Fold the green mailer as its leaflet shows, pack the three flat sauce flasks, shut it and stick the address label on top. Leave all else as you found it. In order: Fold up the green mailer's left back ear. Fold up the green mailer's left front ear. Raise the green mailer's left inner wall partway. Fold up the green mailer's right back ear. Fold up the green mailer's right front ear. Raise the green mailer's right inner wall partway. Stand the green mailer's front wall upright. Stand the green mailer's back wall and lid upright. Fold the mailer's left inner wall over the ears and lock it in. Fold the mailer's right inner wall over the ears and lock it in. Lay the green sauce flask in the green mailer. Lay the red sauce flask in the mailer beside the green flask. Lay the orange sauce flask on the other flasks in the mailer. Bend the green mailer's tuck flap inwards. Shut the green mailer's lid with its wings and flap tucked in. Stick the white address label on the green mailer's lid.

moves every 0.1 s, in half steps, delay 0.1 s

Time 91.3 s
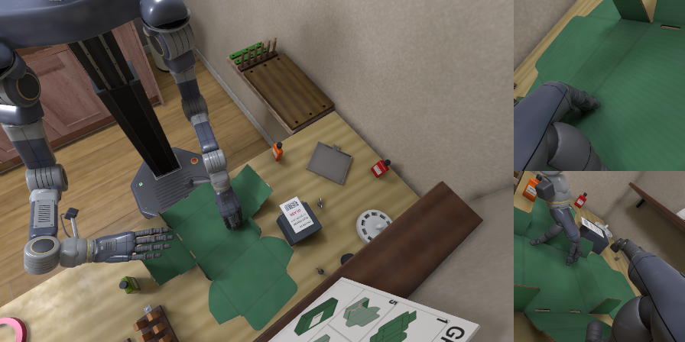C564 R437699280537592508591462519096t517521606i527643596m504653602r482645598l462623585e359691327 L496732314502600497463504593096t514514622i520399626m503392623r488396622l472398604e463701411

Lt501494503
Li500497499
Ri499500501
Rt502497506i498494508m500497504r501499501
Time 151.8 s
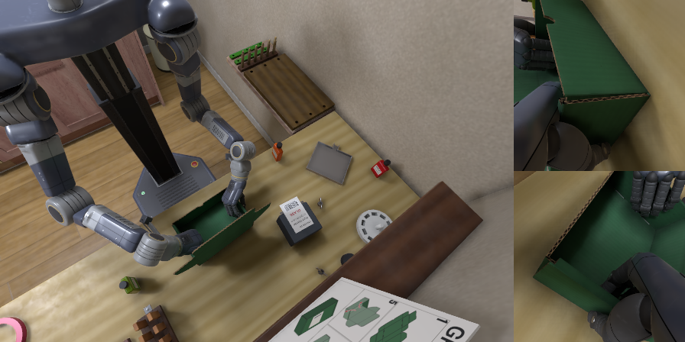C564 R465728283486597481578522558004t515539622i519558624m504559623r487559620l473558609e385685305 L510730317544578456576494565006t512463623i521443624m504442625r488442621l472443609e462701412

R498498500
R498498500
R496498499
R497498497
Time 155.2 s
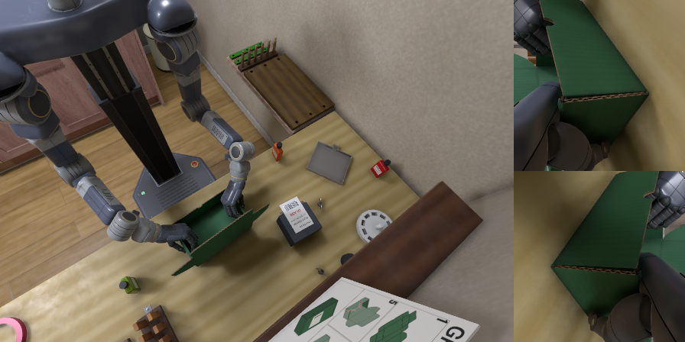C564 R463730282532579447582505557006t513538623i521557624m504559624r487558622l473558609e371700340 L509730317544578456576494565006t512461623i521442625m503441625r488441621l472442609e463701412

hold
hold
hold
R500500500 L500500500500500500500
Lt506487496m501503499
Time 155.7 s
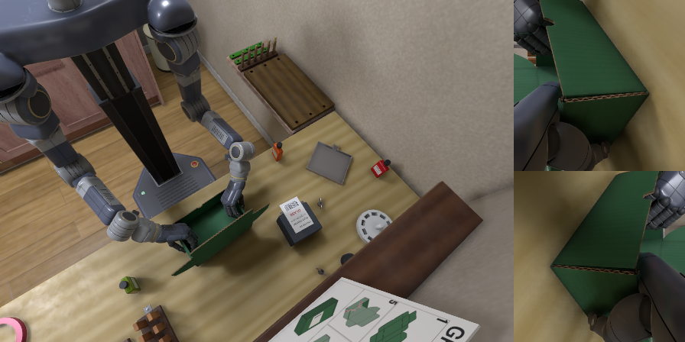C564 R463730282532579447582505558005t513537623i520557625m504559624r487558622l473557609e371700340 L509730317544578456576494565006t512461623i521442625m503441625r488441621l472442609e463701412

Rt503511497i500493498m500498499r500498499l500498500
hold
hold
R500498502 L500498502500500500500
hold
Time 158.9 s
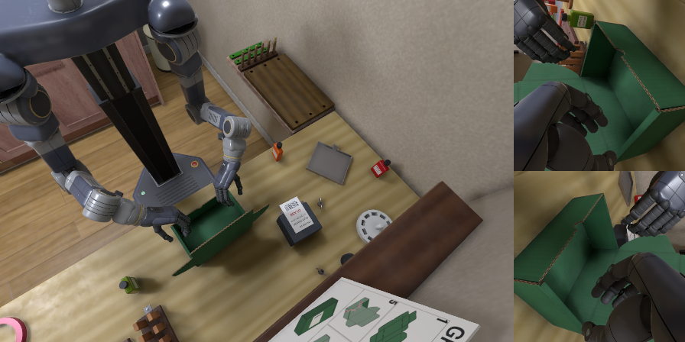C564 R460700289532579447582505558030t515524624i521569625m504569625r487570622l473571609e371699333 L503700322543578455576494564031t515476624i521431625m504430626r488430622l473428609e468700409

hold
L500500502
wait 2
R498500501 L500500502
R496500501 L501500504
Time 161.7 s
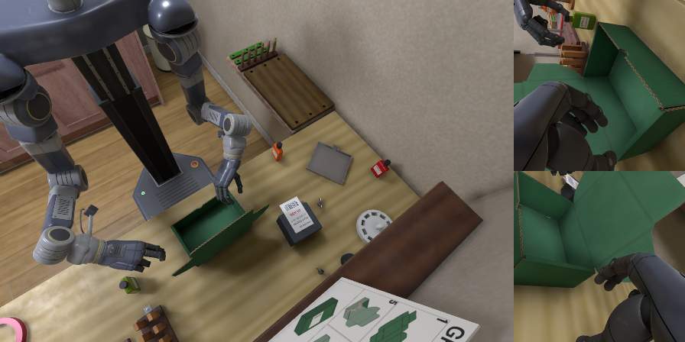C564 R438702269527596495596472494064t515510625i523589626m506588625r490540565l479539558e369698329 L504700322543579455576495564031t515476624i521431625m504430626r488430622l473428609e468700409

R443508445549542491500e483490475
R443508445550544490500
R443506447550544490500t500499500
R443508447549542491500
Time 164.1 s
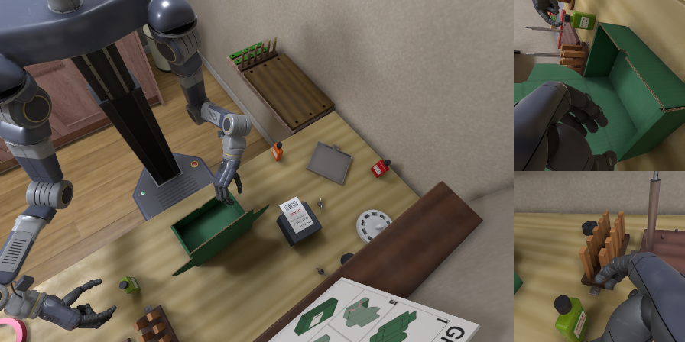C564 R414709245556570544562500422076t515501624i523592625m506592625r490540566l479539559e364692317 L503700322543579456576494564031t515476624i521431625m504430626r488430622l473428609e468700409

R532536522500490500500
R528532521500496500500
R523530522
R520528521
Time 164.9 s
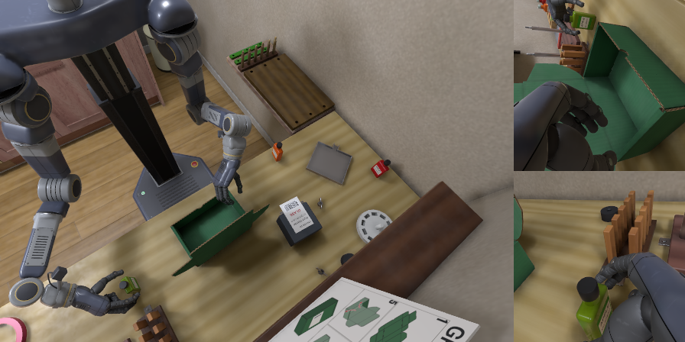C564 R423721252553570547566500425076t515501624i523592625m506592625r490540566l479539559e367695323 L503700322543579456576494564031t515476624i521431625m504430626r488430622l473428609e468700409

hold
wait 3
Rt500505500i500494500m500495500
hold
Rm500495500
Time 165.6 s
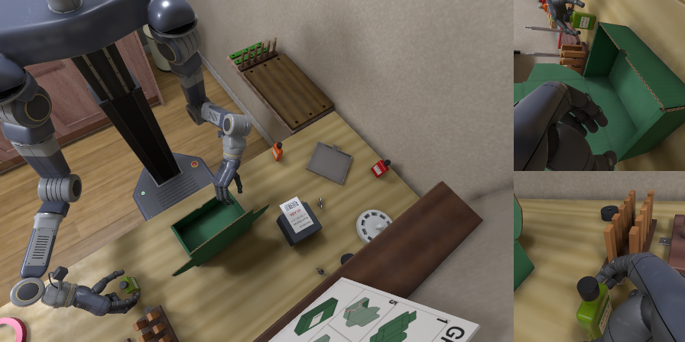C564 R423721252553570547566500425071t515504624i523589625m506590625r490540566l479539559e367695323 L503700322543579456576494564031t515476624i521431625m504430626r488430622l473428609e468700409

Rt500504500i500495500m500495500
Rt500504500i500495500m500495500
Rt500504500i500495500m501495500
Rt500504500i500495500m501495500
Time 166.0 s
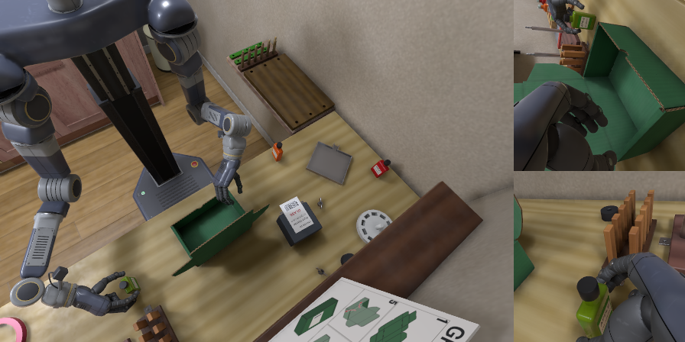C564 R423721252553570547566500425059t515508624i523582625m506584625r490540566l479539559e367695323 L503700322543579456576494564031t515476624i521431625m504430626r488430622l473428609e468700409

Rt500504500i500495500m500495500
Rt500504500i500495500m500495500
Rt500504500i500495500m500495500
Rt500504500i500499500m500495500
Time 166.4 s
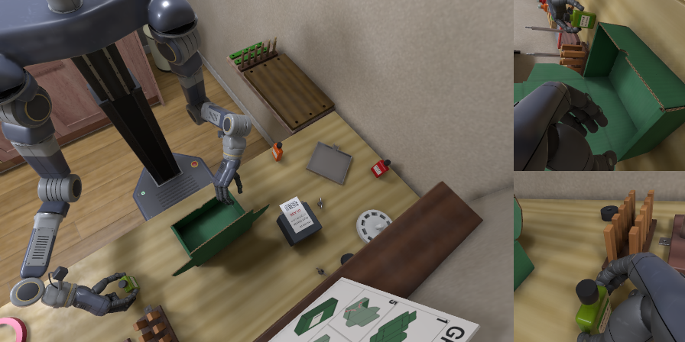C564 R423721252553570547566500425050t515513624i523577625m506578625r490540566l479539559e367695323 L503700322543579456576494564031t515476624i521431625m504430626r488430622l473428609e468700409

Rt500499500i500501500m500495500
Rt500504500i500498500m500498500
Rt500513498i500493499m500495498r500500498l500500498
Rt501522496i499490498m500492497r500500497
Rt501523496i499490498m499490497l501500497
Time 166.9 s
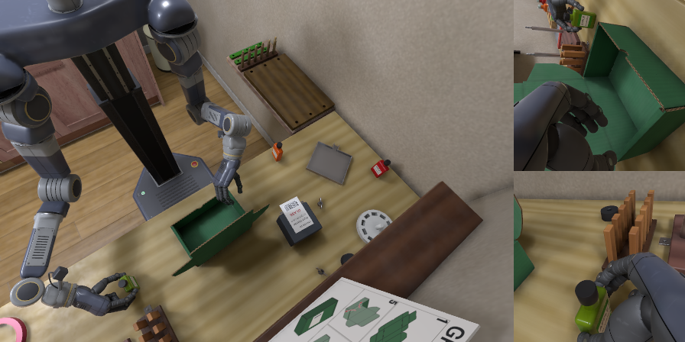C564 R423721252553570547566500425047t515514624i524576625m507575625r490540565l478539558e367695323 L503700322543579456576494564031t515476624i521431625m504430626r488430622l473428609e468700409

Rt502523496i499488498m499488497r500500497
Rr500500497l501501498
Rl501501498
Rr500500497l500500498
Rl500500498
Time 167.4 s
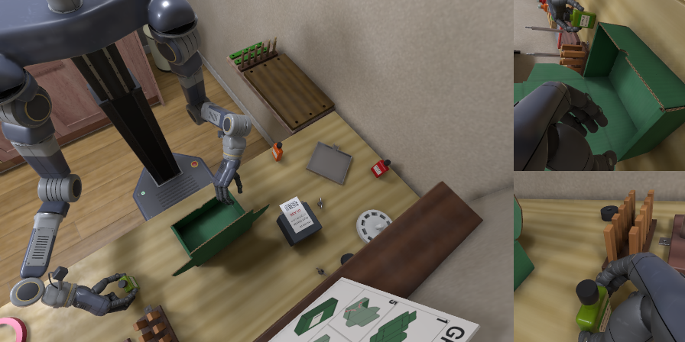C564 R423721252553570547566500425045t515514624i524575625m506575625r490540560l479540554e367695323 L503700322543579456576494564031t515476624i521431625m504430626r488430622l473428609e468700409

R500492502
R500480502r500501498l500501498
R500454502
R500426502
R503410505498496500500r499501498l500501499e489490477
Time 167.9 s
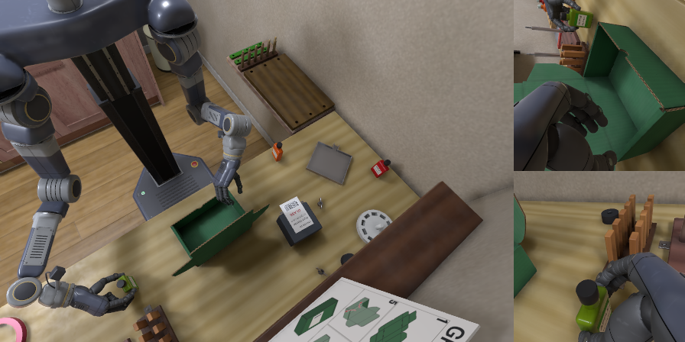C564 R423714252553571547566500425045t515514624i524575625m506575625r490541558l479541552e367694321 L503700322543579456576494564031t515476624i521431625m504430626r488430622l473428609e468700409

R510410511494492501500e488488472
R526428521487484501500
R544454531477472503500r500502499
R559478543468460503500
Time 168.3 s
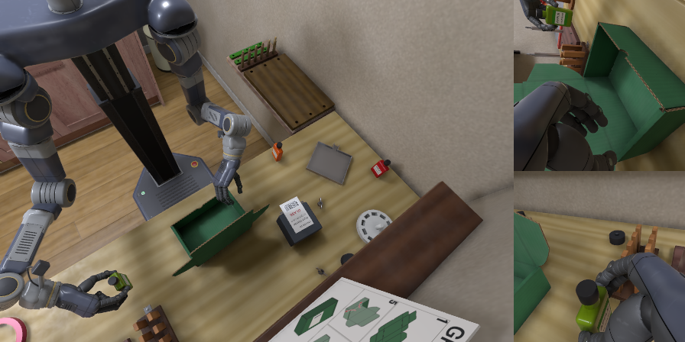C564 R427698255549575546572495431045t515514624i524575625m506575625r490542556l478542551e366692317 L503700322543579456576494564031t515476624i521431625m504430626r488430622l473428609e468701409

R568492550462454503500
R571498554460452503500
R571500554460450503500
R571500556460450503500
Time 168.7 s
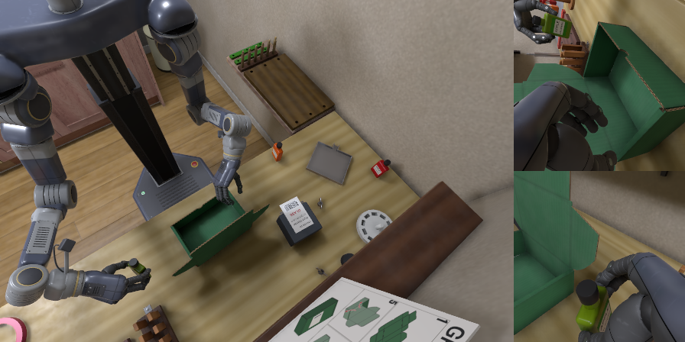C564 R441697265531588537592482464045t515514624i524575625m506575625r490543556l478542551e370692314 L503700322543579456576494564031t515476624i521431625m504430626r488430622l473428609e468701409

R571500556460452503500
R569500556460452503500
R569500556460452503500
R569502556460452503500e525482473
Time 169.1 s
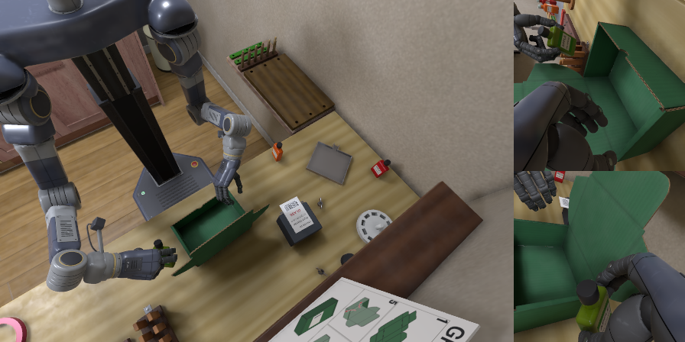C564 R456698276518597517598480506045t515514624i524575625m506575625r490543556l478542551e375689310 L503700322543579456576494564031t515476624i521431625m504430626r488430622l473428609e468701409

R569502556460452505500e528478470
R565504555460452503500e535478474
R563508554463454501500e538480478
R553522546468464503500
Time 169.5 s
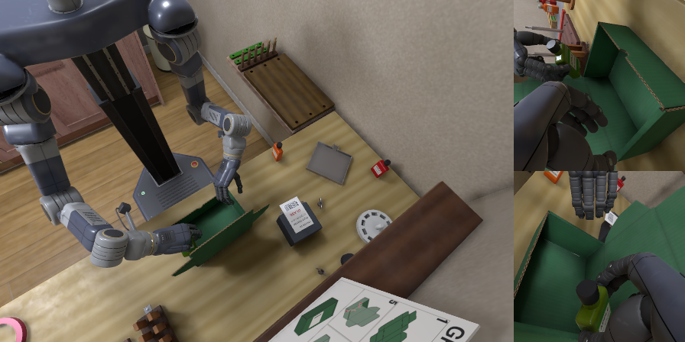C564 R471699287513599493588491546045t515514624i524575625m506575625r490543556l478542551e382685304 L503700322543579456576494564031t515476624i521431625m504430626r488430622l473428609e468700409

R536542531477474501500
R518562519488484499500
R506576510
R500574502
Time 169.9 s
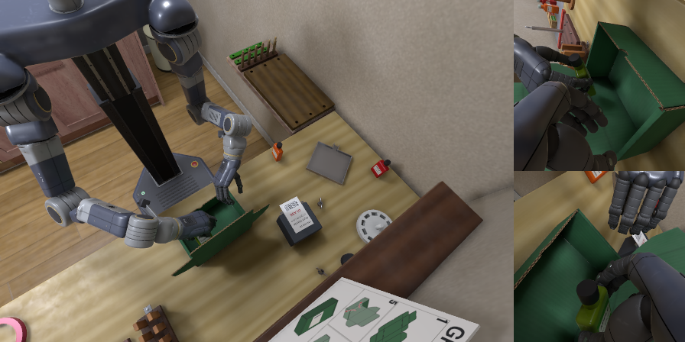C564 R479710292515597481579500561045t515514624i524575625m506575625r490543556l478542551e384687307 L504700322543579456576495564031t515476624i521431625m504430626r488430622l473428609e468700409

R498560500500500500500
R498544501
R497528503
R497518505
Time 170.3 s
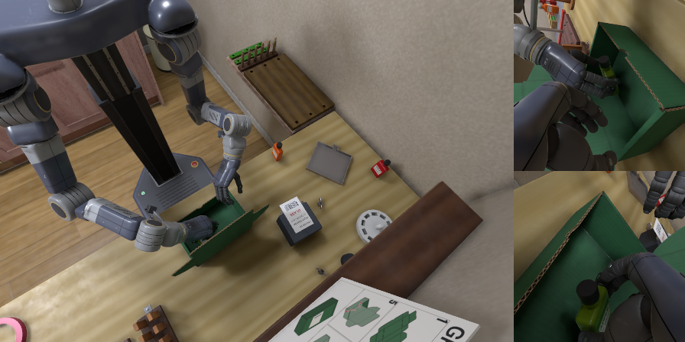C564 R478723292514597482579500561045t515514624i524575625m506575625r490543556l478542551e383689311 L504700322543579456576495564031t515476624i521431625m504430626r488430622l473428609e468700409

R494516507499500498500
R492516508497500497500
R492518508
R494520507498500500500
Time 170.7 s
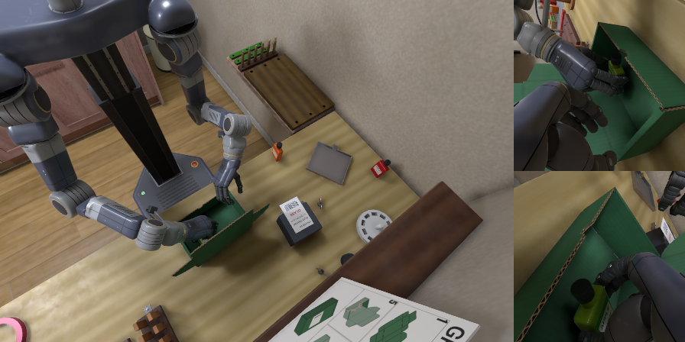C564 R477726294516597480579500561045t515514624i524575625m506574625r490543556l478542551e381691314 L503700322543579455576495564031t515476624i521431625m504430626r488430622l473428609e468700409

R494520507499500498500
R495516505
R498510501500500500500
hold
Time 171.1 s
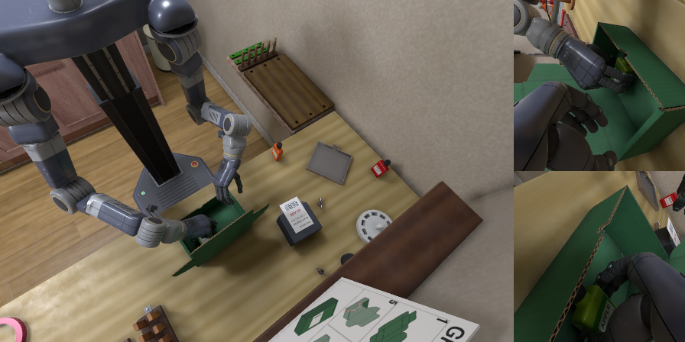C564 R477730295517596478579500561045t514514624i524575625m506574625r490543556l478542551e380693316 L503700322543579455576495564031t515476624i521431625m504430626r488430622l473428609e468700409

hold
hold
R497502503t502512499i499494499m500494499
Rt499500500i500501500m500499500
R495502505t500499500i500502500m500501500
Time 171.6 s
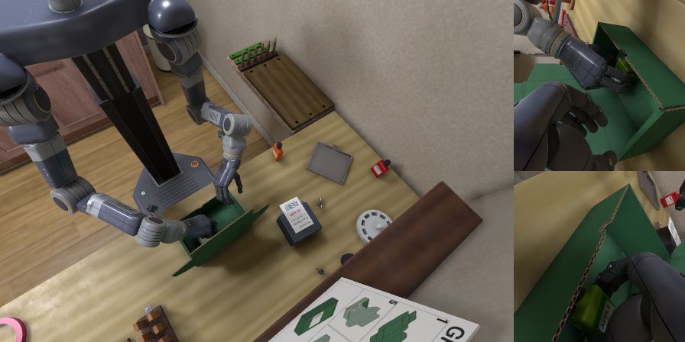C564 R477730295517596478579500561046t514514624i523575626m506575625r490543556l478542551e380693317 L504700322543579455576495564031t515476624i521431625m504430626r488430622l473428609e468700409

Rt500498500i500503500m500503500
R497492503t500497500i500504500m500504500
R499482504t500497500i500505500m500504500
R500470502i500505500m500504500r500499501l500500501
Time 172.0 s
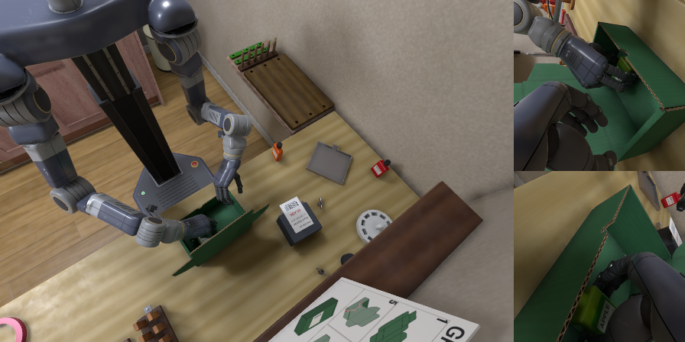C564 R476729295517596479579500561053t514511624i523579625m506578625r490543556l478542551e380693317 L504700322543579455576495564031t515476624i521431625m504430626r488430622l473428609e468700409

R498460501t501501500i500503500r500498504l501498503
R498446501m500502500l501497504e501488478
R498436501t501502500r500499506l501497504
R497424503l500499505
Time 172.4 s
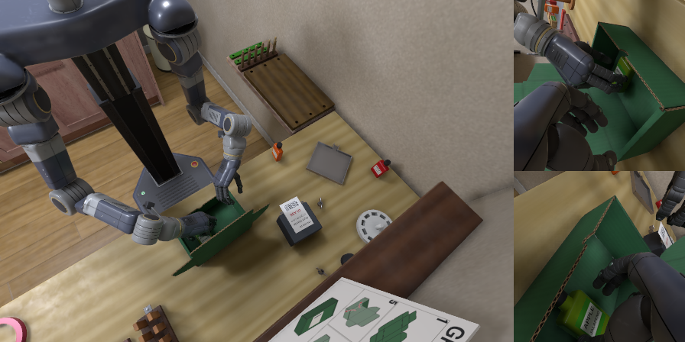C564 R476719295517596478579500561056t514510624i523582625m506582625r490541559l479539554e380691313 L504700322543579455576495564031t515476624i521431625m504430626r488430622l473428609e468700409

R497416505r500500502l500501503
R497430503r500500502l500501503
R497454503r500500502
R498476501
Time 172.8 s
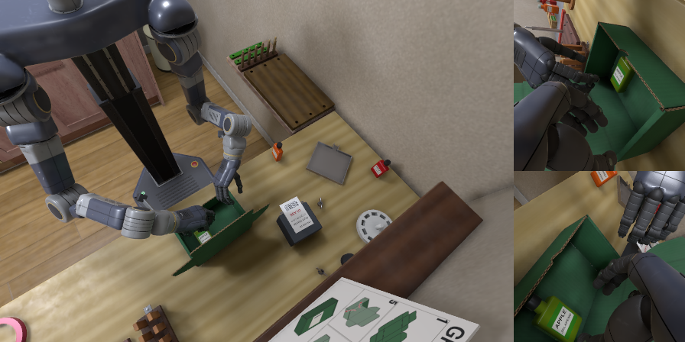C564 R476704296517596478579500561056t515511624i523582625m506582625r490541563l478539559e383687307 L504700322543579455576495564031t515476624i521431625m504430626r488430622l473428609e468700409

R500492502r500500502
hold
Rr500499501
hold
hold
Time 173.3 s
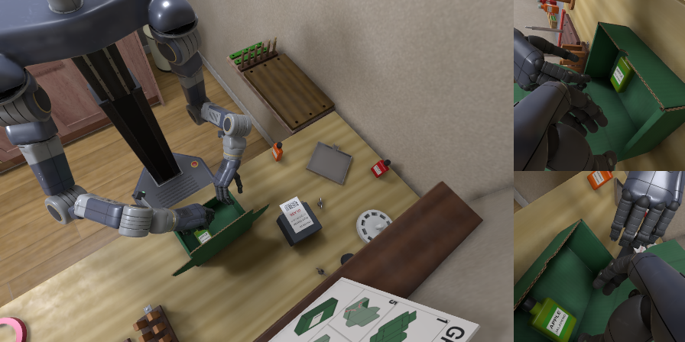C564 R476702296517596479579500561056t515511624i523582625m506582625r490540566l478539559e383687307 L504700322543579455576495564031t515476624i521431625m504430626r488430622l473428609e468700409

hold
R498498500
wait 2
R498500501
hold
B501501502
B503503509
B505507520
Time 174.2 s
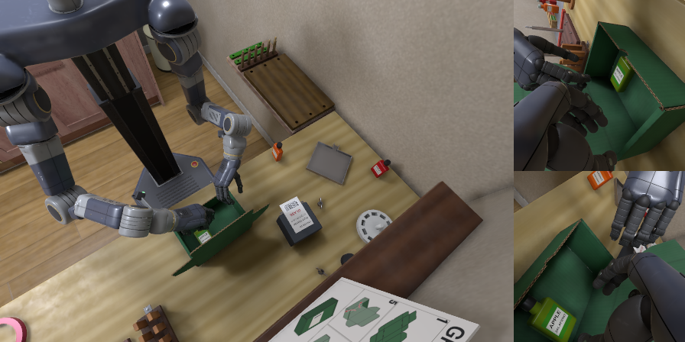C564 R477702296517596479578500562056t515511624i523582625m506582625r490540566l478539559e385687307 L505700323544579456576494565031t515476624i521431625m504430626r488430622l473428609e469700409

B508511531
B511515540
B514518549
B516520557
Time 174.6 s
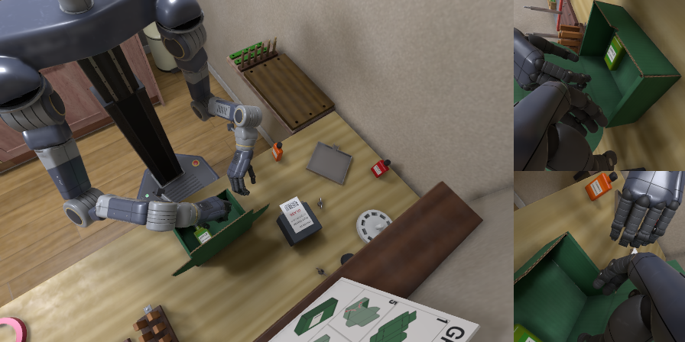C564 R496702305520596481570500571056t515511624i523582625m506582625r490540566l478539559e403687305 L520700335548579461568494573031t515476624i521431625m504430626r488430622l473428609e474700417

B517523563
B518525569
B519527574
B520528577
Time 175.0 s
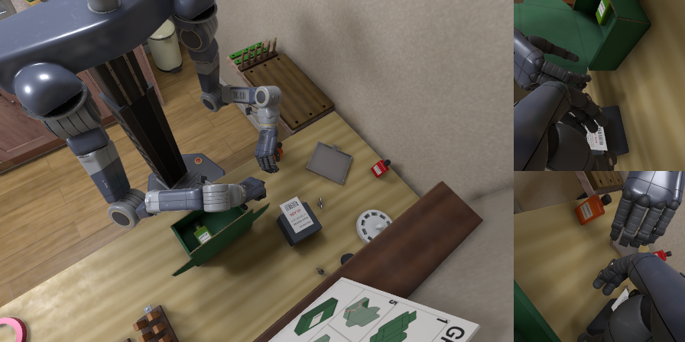C564 R527702326523596485554500584056t515511624i523582625m506582625r490540566l478539559e436687306 L544700360555579472551494586031t515476624i521431625m504430626r488430622l473428609e482700431

B521529579
B521529579
B521529578
B520528576
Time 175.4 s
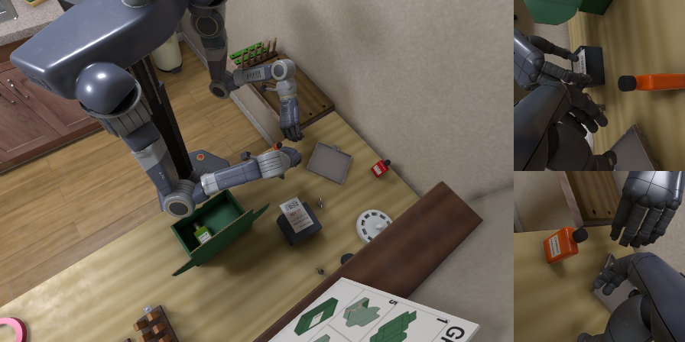C564 R556703358526596491533500595056t515511624i523582625m506582625r490540566l478539559e472687317 L565700395560579486529495596031t515476624i521431625m504430626r488430622l473428609e488700448

B519526572
B517524566
B516522560
B514519553
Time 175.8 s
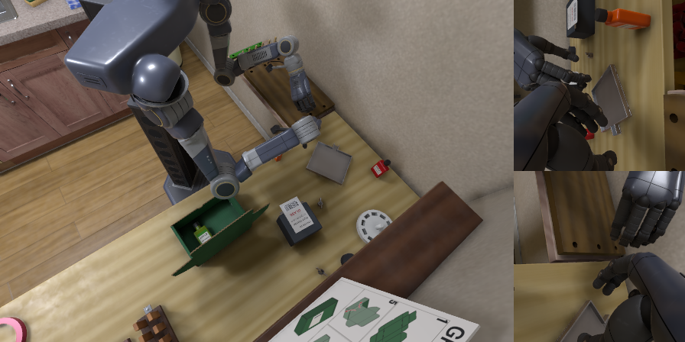C564 R574702390527596497512500599056t515511624i523582625m506582625r490540566l478539559e500687332 L575700428562579499509495599031t515476624i521431625m504430626r488430622l473428609e488701465

B512515544
B509512535
B507509525
B504505515
